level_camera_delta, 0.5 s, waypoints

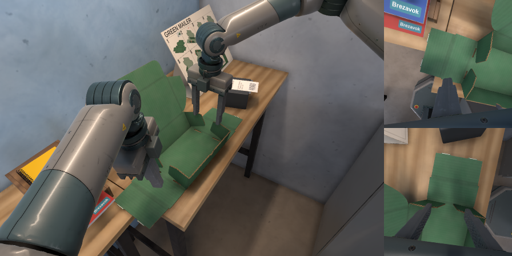R 35 488 595, -3 100 2, 83 4 -56, 77. L -102 475 325, 13 99 7, 17 -9 98, 0. Base. Camera 574, -2 67 74, 100 3 0

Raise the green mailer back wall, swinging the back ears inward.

R501519501497500496501 L414568451496555516500 B500500500
